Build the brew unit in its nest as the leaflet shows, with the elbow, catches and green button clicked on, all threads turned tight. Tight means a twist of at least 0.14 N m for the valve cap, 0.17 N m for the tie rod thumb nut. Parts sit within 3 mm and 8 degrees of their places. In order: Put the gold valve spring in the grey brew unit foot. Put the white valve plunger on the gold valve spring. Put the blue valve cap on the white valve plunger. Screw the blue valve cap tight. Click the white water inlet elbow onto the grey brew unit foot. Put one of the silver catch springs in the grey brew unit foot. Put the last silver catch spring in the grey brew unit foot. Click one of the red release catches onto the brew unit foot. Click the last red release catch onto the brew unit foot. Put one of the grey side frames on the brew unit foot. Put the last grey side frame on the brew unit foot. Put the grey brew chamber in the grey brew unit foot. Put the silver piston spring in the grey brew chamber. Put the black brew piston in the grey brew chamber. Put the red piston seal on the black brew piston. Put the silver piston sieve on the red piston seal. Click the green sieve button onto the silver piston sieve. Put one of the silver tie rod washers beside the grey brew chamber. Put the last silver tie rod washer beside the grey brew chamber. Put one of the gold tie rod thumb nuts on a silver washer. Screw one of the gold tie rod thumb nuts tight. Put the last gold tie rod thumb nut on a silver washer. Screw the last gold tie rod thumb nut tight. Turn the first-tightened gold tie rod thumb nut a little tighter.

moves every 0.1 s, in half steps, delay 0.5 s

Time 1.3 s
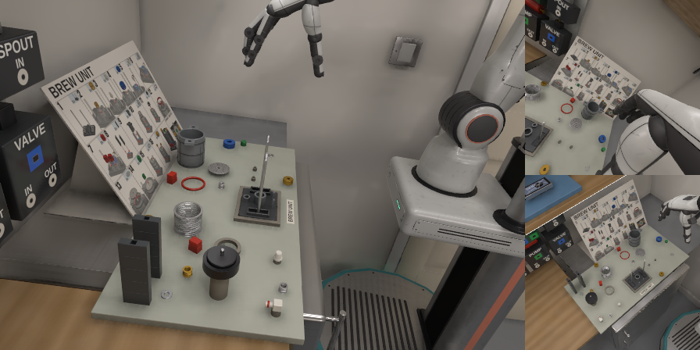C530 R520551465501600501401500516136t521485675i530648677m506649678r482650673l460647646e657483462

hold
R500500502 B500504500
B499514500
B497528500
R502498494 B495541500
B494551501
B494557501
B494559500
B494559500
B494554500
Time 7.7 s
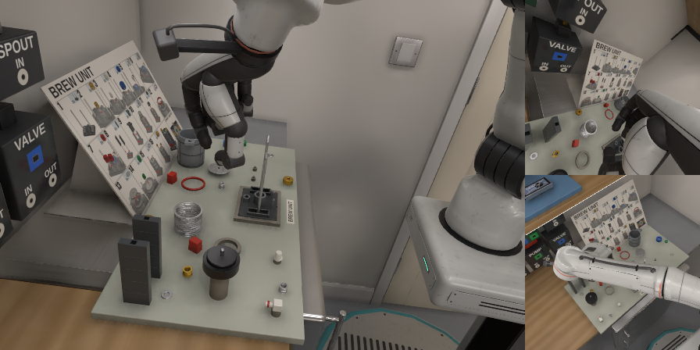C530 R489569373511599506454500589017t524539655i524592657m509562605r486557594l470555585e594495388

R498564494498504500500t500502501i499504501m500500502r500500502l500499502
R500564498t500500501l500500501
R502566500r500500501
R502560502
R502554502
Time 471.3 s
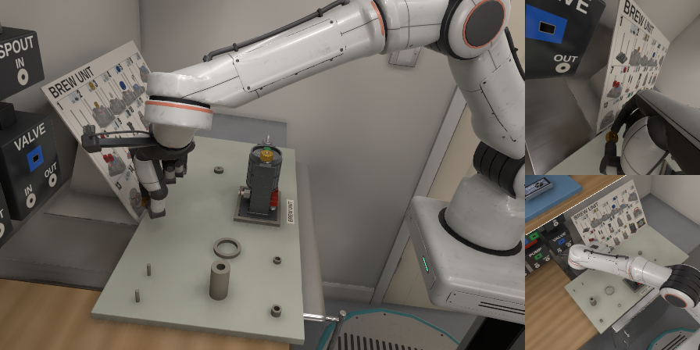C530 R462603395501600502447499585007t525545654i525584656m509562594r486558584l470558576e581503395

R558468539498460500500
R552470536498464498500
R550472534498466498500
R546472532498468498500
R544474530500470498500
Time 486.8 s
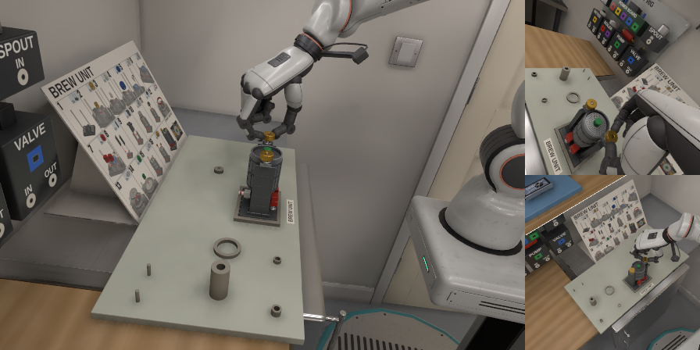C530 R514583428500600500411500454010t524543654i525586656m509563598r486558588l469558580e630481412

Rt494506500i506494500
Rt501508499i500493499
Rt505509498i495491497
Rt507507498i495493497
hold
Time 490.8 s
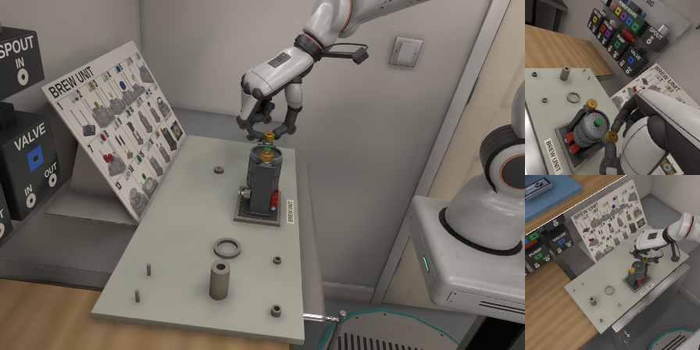C530 R514584428500600500411500454012t524542654i525588657m509563598r486558588l469558580e630481412

Rt502508499i498492498
Rt506510498i495491497
Rt507507499
Ri496494498
Rt507504498i496495497
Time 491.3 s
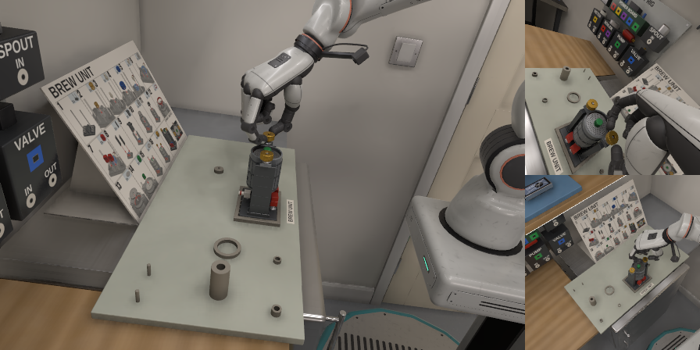C530 R514584428500600501411500454005t509547654i540583656m509563598r486558588l469558580e630481412

Rt508504498i495495497
Rt508504498i494495497
Rt509505497i494495496
Rt509505497i494495497
Rt509506497i495494497
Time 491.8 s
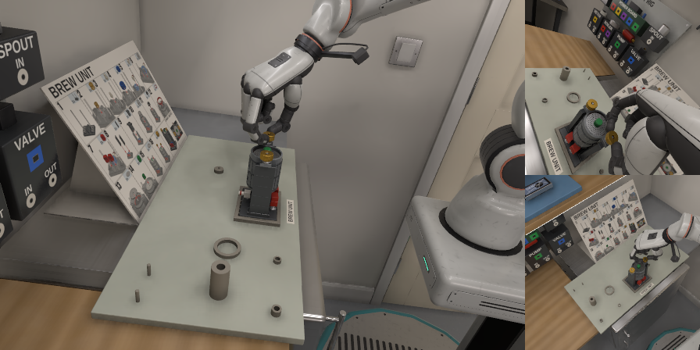C530 R514583428500600501411500454001t513550654i537581657m509563598r486558588l469558580e630481412

Rt508507497i497494497
Rt504500500i498501500
Rt502497499i499504499
Rt501496499i500505499
Rt498497499i503503499
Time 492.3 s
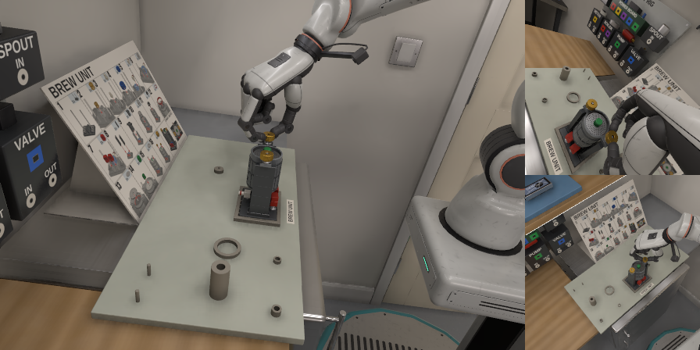C530 R514584428500600500411500454007t521545654i528584657m509563598r486558588l469558580e630481412

Rt492500500i508500500
Rt487503500i511497500
Rt487506500i512495500
Rt493506500i507494500
Rt500507499i501493499
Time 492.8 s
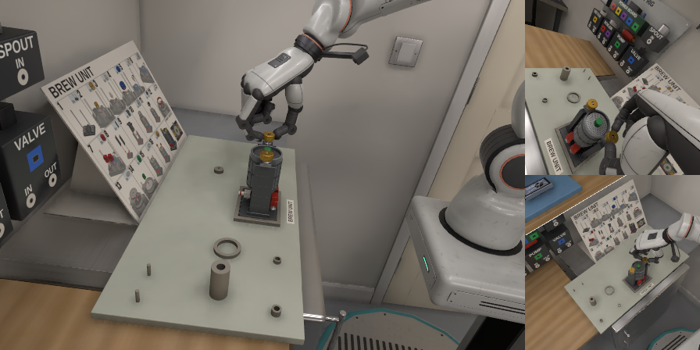C530 R514584428500600500411500454013t524541654i526589656m509563598r486558588l469558580e630481412

Rt505509499i496491498
R502500500t506509498i495492497
Rt506505499i495494498
Rt506504499i495495498
Rt508504498i495496497
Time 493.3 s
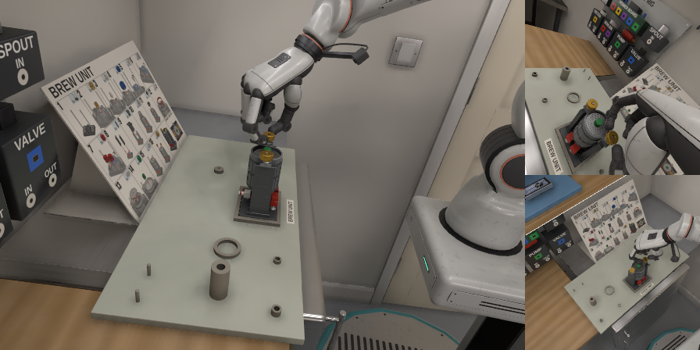C530 R514584428500600501411500454003t510548654i540582656m509563598r486558588l469558580e630481412

Rt508504498i495496497
Rt509504498i494496497
Rt509505497i494495497
Rt509506497i495495497
Rt508507497i496494497
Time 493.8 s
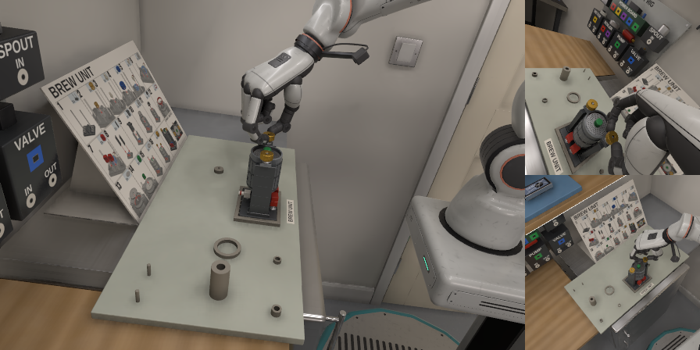C530 R514583428500600500411500454002t513549654i536581656m509563598r486558588l469558580e630481412

Rt507507497
Rt503498500i499502500
Rt502496500i500505500
Rt500496500i501505500
Rt495498500i506502500
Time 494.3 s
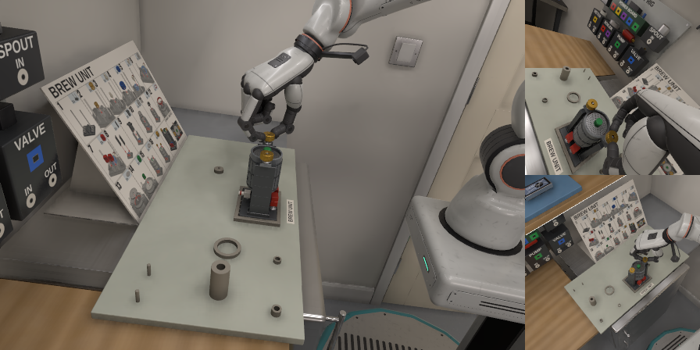C530 R514584428500600500411500454007t521545654i527584656m509563598r486558588l469558580e630481412

Rt489502500i510498500
Rt486505500i512495500
Rt490506500i509494500
Rt497507499i503494499
Rt503508499i497492498
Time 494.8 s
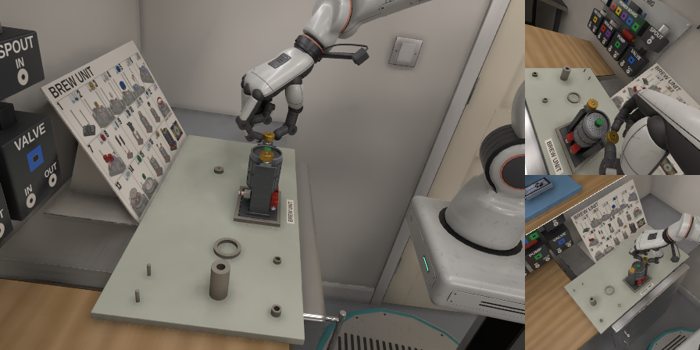C530 R514584428500600500411500454014t523541654i527589656m509563598r486558588l469558580e630481412

Rt506509498i495491497
Rt506506499i496494498
Rt506505498
Rt507504498i496495497
Rt508504498i495496497
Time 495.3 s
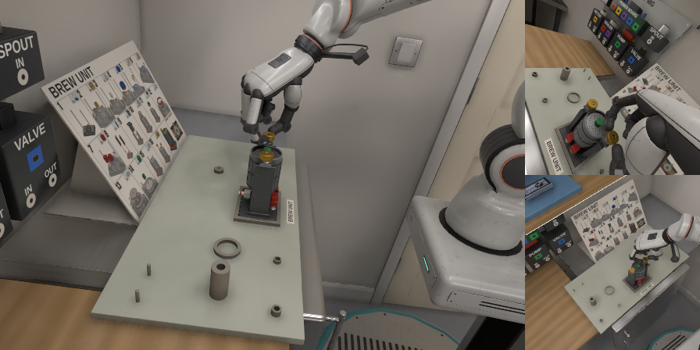C530 R514584428500600501411500454001t510549654i539580656m509563598r486558588l469558580e630481412

Rt509504498i494496497
Rt510505497i494496497
Rt509506497i494495497
Rt509507497i495494497
Ri497494497
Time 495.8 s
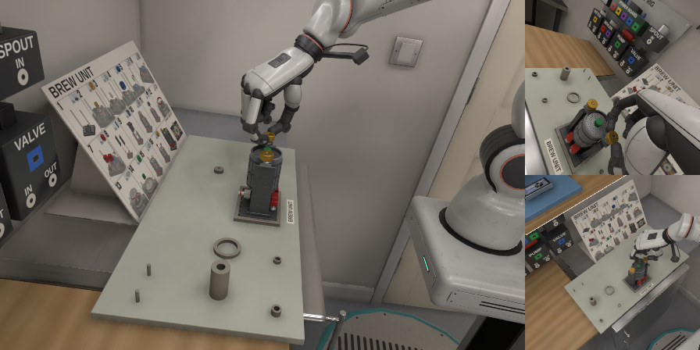C530 R514584428500600500411500454002t514549654i536581656m509563598r486558588l469558580e630481412

Rt504500499i498501499
Rt502497499i499504499
Rt501496499i500505499
Rt497498499i503503500
Rt492500500i509500501
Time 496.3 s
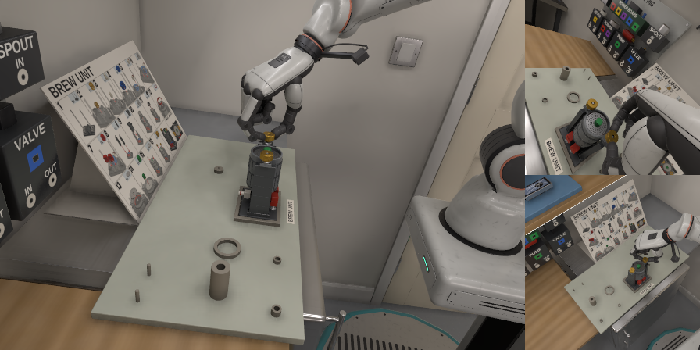C530 R514584428500600500411500454008t522545655i526584657m509563598r486558588l469558580e630481412

Rt487504500i512496500
Rt488506500i512494500
Rt494506500i506494499
Rt501508499i500493498
Rt505509499i495491498
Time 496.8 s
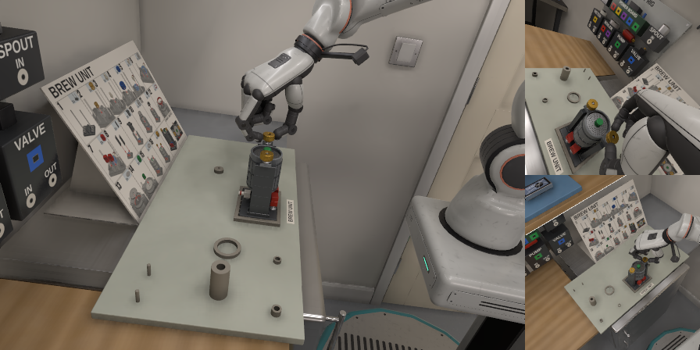C530 R514584428500600500411500454013t520541654i529589656m509563598r486558588l469558580e630481412

Rt507507499i495493498
hold
Rt507505498i496495497
Rt507504497i495496497
Rt508504497i494496497
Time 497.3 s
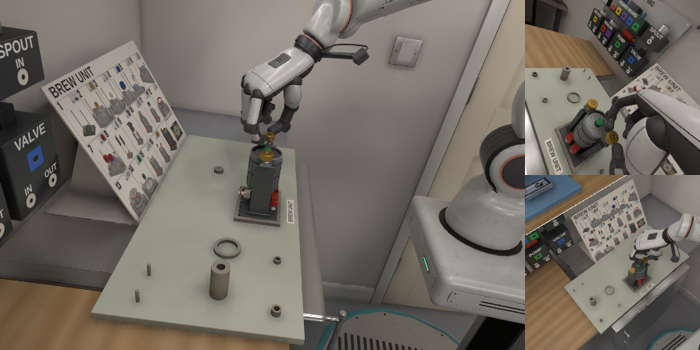C530 R514584428500600501411500454000t511550654i539580655m509563598r486558588l469558580e630481412

Rt509504497i494496497
Rt510505497i495495497
Rt510506497i495495497
Ri496494497
Rt504500500i496501500
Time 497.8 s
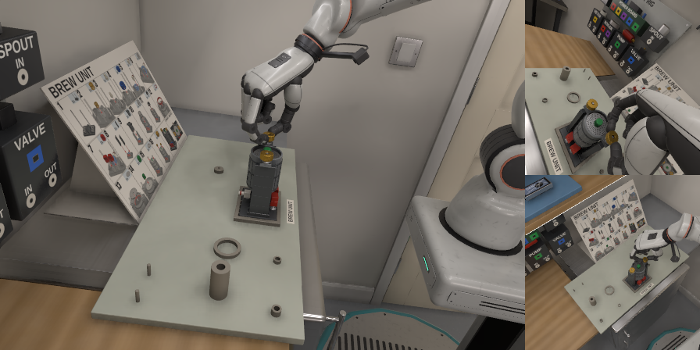C530 R514584428500600500411500454003t514548654i534582656m509563598r486558588l469558580e630481412

Rt503498500i499503500
Rt502496499i500505500
Rt499497499i502504499
Rt493499500i506501500
Rt488503500i511497500
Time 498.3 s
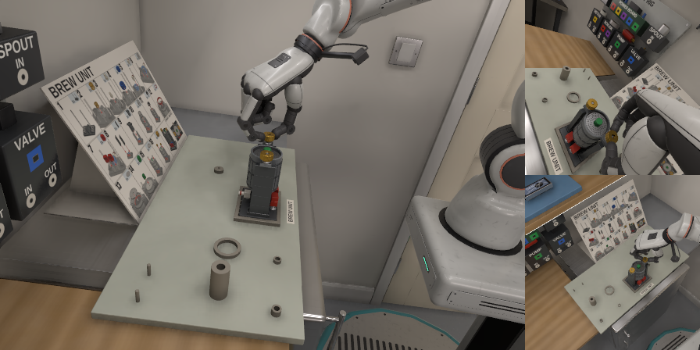C530 R514584428500600500411500454008t523544655i525584656m509563598r486558588l469558580e630481412

Rt487506500i513494500
Rt491507500i508494500
Rt498507499i501494499
Rt504508499i496492498
Rt506509498i495491497
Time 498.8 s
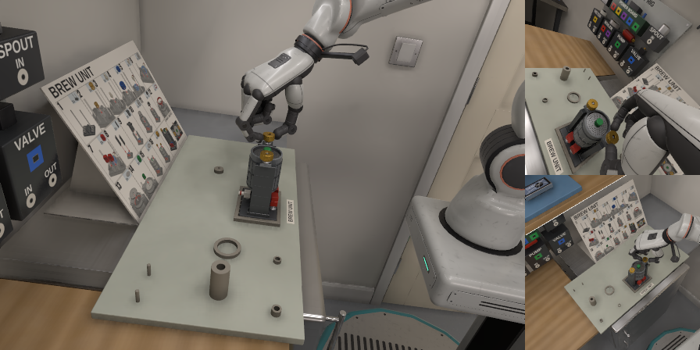C530 R514584428500600500411500454013t517541654i532588656m509563598r486558588l469558580e630481412

Rt506506499i496494498
Rt507505498
Rt507504498i495495497
Rt509504498i495496497
Rt509504498i494496497
